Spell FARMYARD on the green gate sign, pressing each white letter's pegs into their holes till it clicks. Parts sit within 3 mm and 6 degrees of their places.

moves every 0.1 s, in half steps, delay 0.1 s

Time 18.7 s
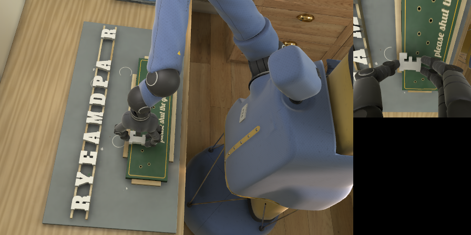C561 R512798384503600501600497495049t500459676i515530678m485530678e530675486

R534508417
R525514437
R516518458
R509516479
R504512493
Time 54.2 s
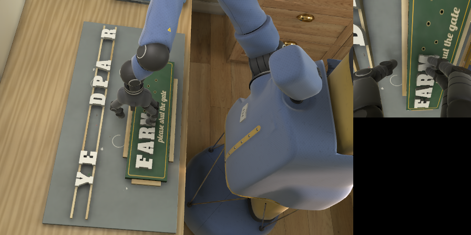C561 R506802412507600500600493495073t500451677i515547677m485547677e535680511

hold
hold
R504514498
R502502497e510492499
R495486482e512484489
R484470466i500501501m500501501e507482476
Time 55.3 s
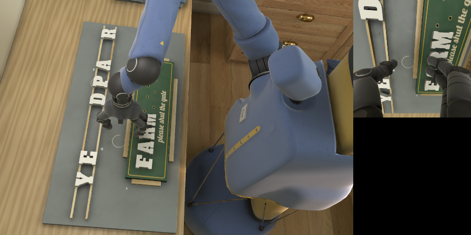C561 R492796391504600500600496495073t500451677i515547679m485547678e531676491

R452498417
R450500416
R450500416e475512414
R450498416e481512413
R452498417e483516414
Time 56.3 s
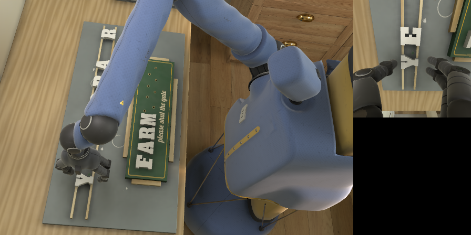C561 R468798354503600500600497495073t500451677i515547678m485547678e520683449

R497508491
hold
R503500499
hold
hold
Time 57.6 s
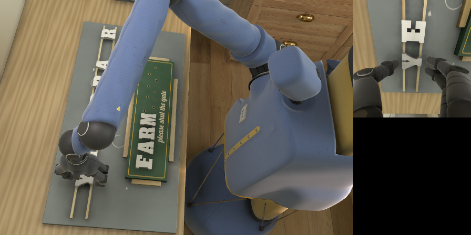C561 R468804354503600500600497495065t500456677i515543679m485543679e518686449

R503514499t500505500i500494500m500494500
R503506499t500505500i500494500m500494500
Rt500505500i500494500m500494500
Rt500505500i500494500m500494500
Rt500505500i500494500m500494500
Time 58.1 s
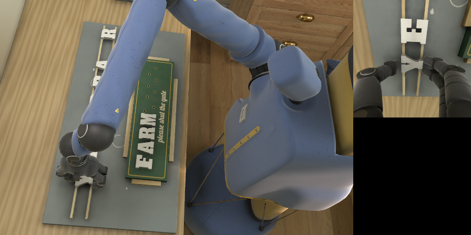C561 R468806354503600500600497495050t500462677i515535679m485534679e517687449

Rt500503499i500498499m500498499
Rt500507498i500495498m500496498
R501500498t500510497i500493498m500493498
Rt500511497i500492498m500492498
hold
R503492499t500510498i500491498
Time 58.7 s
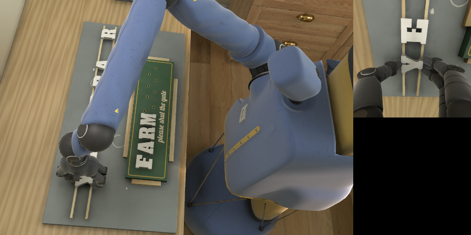C561 R468806354503600500600497495048t500464676i515535678m485534678e517687449

R503480499
R507468507
R519460522
R533460544
R546468564e521470569
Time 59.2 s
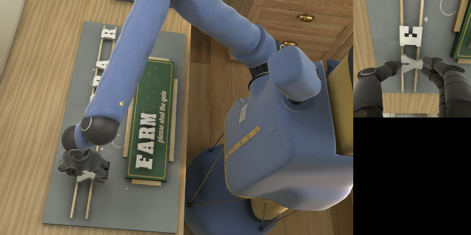C561 R472798359502600500600498495048t500464676i515534678m485534678e520682456

R555480580e521474584
R559490585e519484591
R561496586e519490591
R562500587e520492590
R563498585e522494589
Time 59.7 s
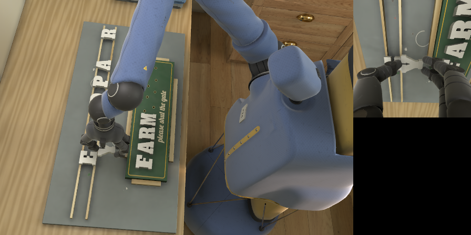C561 R489796384502600499600498495048t500464676i515534678m485534678e527677481

R562498587e525496589
R561498586e529498586
R561498586e534500587
R561498586e536500586
R561498586e540502589
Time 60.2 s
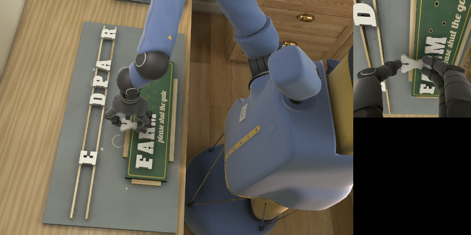C561 R504796406502600499600498495048t500464676i515534678m485534678e537676507

R560500580e539506583
R554504574e538510576
R544510560
R530516542
R517518521
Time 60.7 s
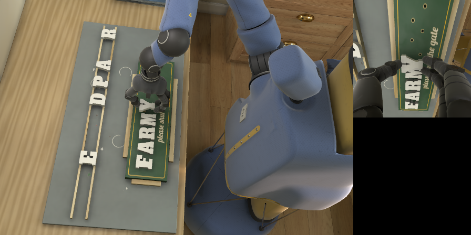C561 R517799424502600499600498495048t500464676i515534678m485534678e546678525

R507514507
R504508501
hold
hold
hold
hold
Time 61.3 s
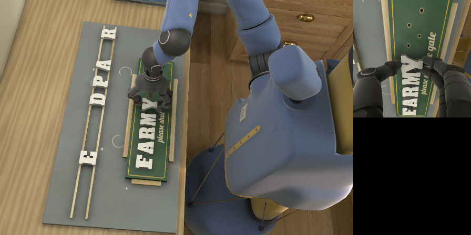C561 R518801425503600500600497495048t500464676i515534678m485534678e545679526

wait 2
R502502497500502500500
R502506497500504500500
R501506498
R501504498
R502506497
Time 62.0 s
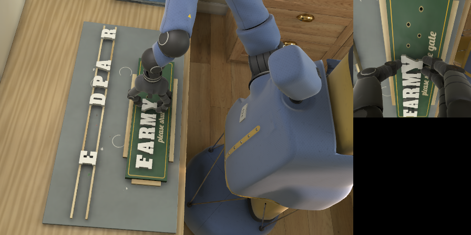C561 R518803425503600500600497493048t500464676i515534678m485534678e544680526

R502508497
R501504498
R501500498
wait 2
R501500498t500505499i500496499m500496499
Rt500500499i500499500m500499500
R501502498t500498500i500501500m500501500
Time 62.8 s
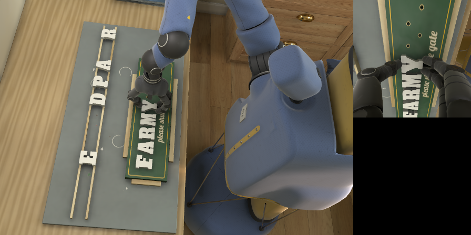C561 R518804425503600500600497493049t500463676i515535678m485534678e543681526

Rt500497500i500503500m500503500
Rt500496501i500504500m500504500
R501498498t500491501i500508500m500509500
R501486498t500486501i500511500m500510500
R497474498t500486500i500508500e515488503
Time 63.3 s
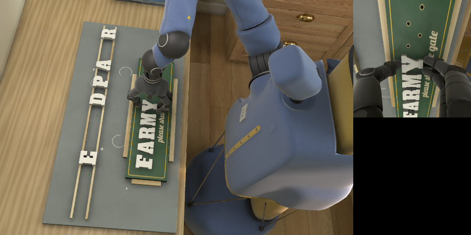C561 R518804425503600500600497493061t500458676i515541678m485541678e544680526

R477472499t500495500i500504500
R457478500t500501500
R444490501500498500500
R446498502502496501500
R463506502
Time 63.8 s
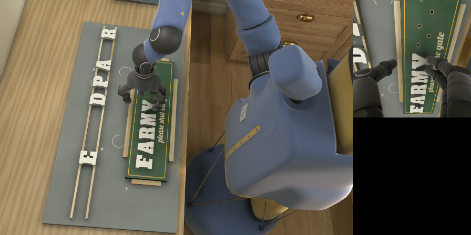C561 R507799426504600500600496495073t500451677i515547678m485547678e543680524

R481512499e490506493
R494516498e492506497
R499518497
R501522498
R501526498
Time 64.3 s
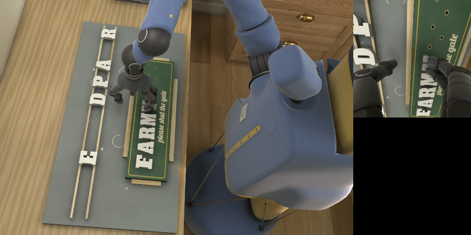C561 R504802426505600500600495495074t500451677i515547677m485547677e541681523

R501526498
hold
Rm500501502
Ri500499502
Rm500500503
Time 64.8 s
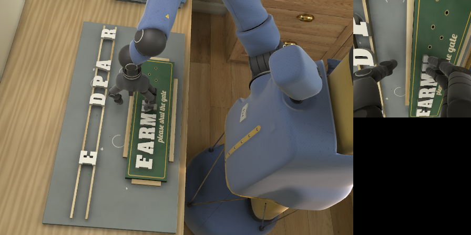C561 R504802426507600500600493495074t500451677i515548677m485547677e540682523

Ri500499503
R504520498
R504512498
R502502501i500499502m500501502
R491486513
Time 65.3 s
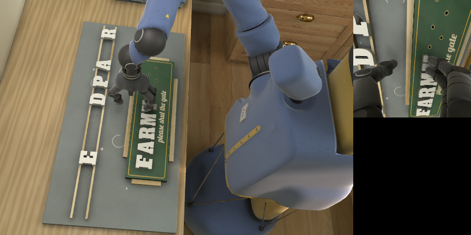C561 R503801426506600500600494495074t500451677i515548679m485548679e540681523

R479470532e530490527
R464466555i500499499m500499499e535492538
R452472569e530502542
R444488578e520510539
R440494580i500501499e515514536
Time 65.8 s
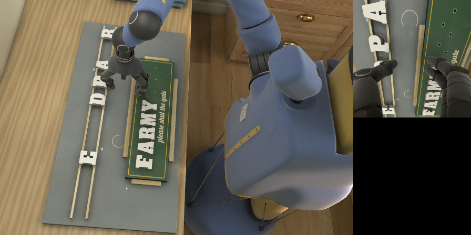C561 R491796444503600499600496495073t500451677i515546679m485547679e548681532

R440496580e512514532
R441498581e510514528
R445500576e506514523
R450504568e501514517
R461510551
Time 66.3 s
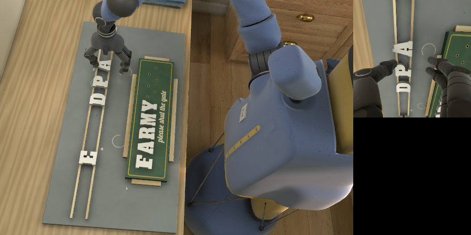C561 R477796463503600499600496495073t500451677i515547678m485547679e551685539

R475514534
R489512517
R497508505
hold
hold
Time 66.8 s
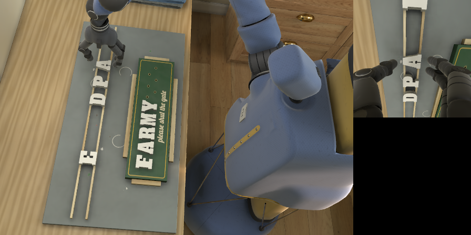C561 R474800468503600499600497495073t500451677i515547678m485547679e550687541

hold
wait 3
R502512497t500505500i500495500m500495499
R501524496
R501528496t500505500i500495500m500495500
R502524497t500505500i500495500m500495500
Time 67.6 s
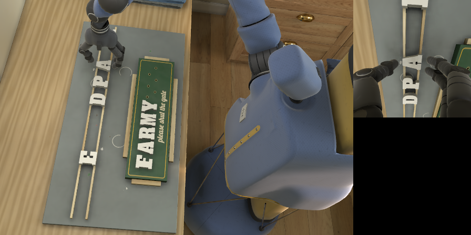C561 R473804468503600500600497495064t500456677i515543678m485542678e548689541

R504514498t500505500i500495500m500495500
R502506497t500505500i500495500m500495500
Rt500505500i500495500m500495500
Rt500505500i500495500m500495500
R501498498t500505500i500495500m500495500
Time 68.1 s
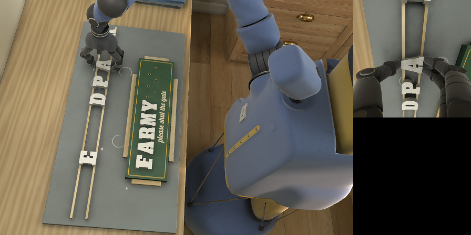C561 R474806468503600500600497495052t500462677i515537678m485536678e547690542

Rt500502500i500499500m500499500
Rt500505498i500497499m500496499
Rt500509497i500494498m500494498
R501496498t500511497i500492498m500492498
R501488498
R504476498e507488493
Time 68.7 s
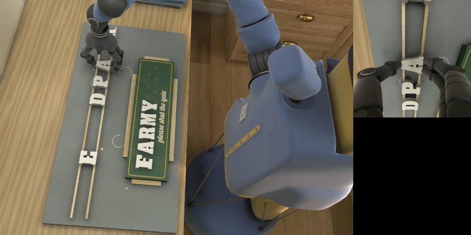C561 R473806468503600500600497495049t500464676i515535678m485535678e547690542

R516464491
R529456481
R549460470
R563470460
R573484455e517488499
